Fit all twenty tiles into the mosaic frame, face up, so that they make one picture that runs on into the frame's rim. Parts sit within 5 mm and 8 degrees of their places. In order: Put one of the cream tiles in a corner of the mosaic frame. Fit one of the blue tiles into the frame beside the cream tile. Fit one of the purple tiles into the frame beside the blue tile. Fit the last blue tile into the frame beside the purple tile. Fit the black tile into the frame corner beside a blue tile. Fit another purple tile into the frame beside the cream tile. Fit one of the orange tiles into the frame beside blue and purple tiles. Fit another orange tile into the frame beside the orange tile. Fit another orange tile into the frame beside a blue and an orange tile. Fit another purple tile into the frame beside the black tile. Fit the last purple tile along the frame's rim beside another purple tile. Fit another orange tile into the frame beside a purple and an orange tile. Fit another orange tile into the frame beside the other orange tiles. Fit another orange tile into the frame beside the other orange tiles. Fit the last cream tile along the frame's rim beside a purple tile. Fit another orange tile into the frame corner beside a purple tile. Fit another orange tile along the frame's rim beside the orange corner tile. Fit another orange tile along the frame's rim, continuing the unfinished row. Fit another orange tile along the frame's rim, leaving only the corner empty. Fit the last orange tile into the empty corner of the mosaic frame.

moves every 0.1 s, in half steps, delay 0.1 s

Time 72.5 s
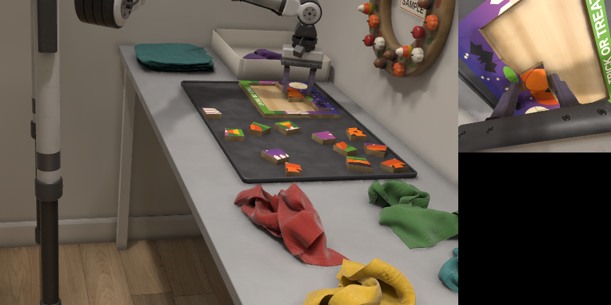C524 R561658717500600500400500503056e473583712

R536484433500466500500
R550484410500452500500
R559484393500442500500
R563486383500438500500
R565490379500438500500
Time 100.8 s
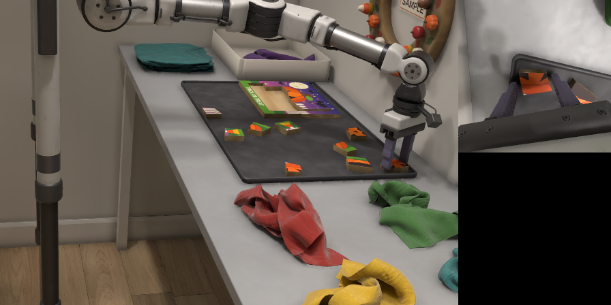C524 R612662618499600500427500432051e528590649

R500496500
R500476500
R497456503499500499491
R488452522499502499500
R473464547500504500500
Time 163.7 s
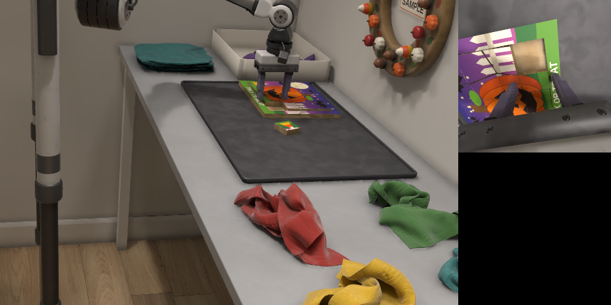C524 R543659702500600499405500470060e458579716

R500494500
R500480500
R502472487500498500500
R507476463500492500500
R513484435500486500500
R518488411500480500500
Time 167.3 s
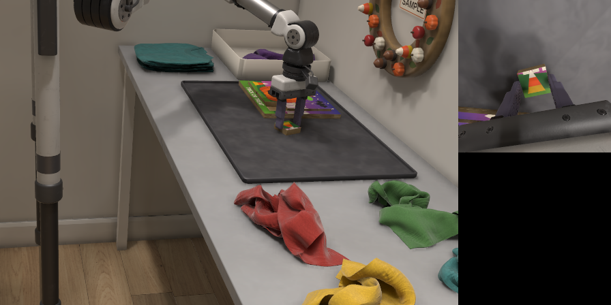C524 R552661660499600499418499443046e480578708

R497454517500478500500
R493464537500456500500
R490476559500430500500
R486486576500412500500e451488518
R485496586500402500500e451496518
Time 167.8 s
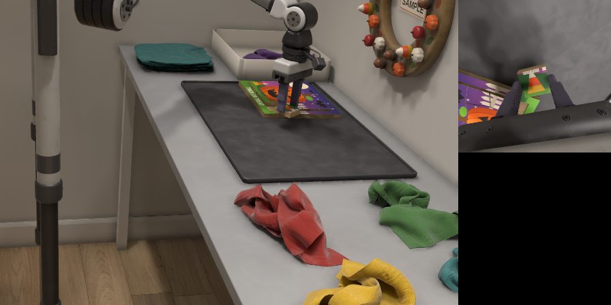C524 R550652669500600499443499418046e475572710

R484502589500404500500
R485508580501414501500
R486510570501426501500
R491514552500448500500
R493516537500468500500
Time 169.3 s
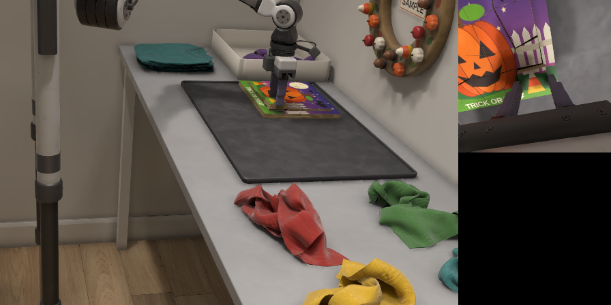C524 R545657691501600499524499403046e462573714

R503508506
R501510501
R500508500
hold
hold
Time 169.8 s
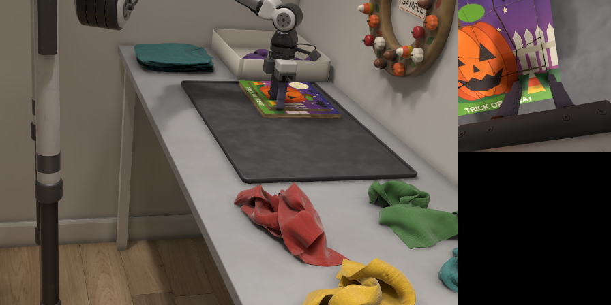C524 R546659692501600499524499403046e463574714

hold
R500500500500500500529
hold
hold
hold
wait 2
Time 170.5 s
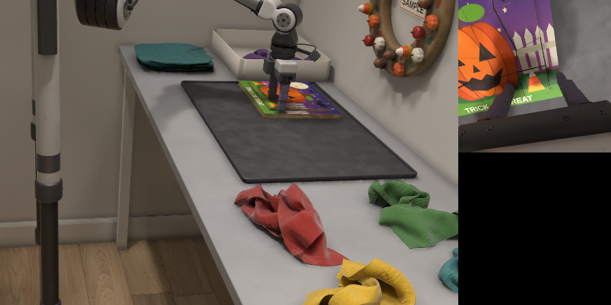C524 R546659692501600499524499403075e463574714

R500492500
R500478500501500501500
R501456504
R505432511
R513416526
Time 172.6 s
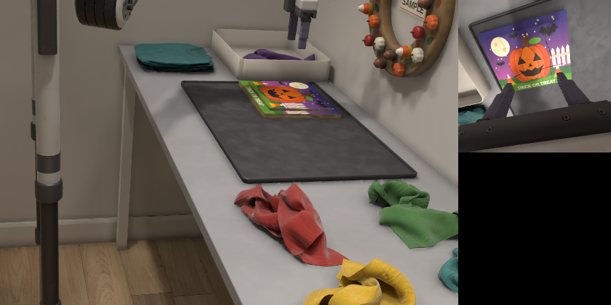C524 R555622712500600500524500403075e466560710

hold
hold
hold
hold
hold
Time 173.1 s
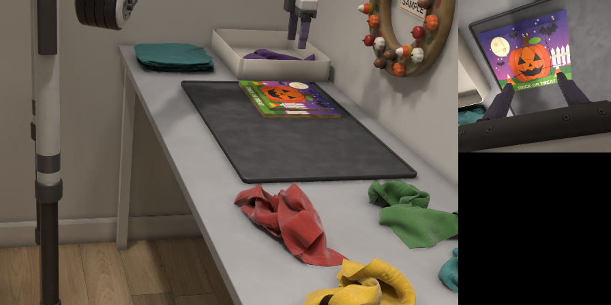C524 R555622712500600500524500403075e466560710

done
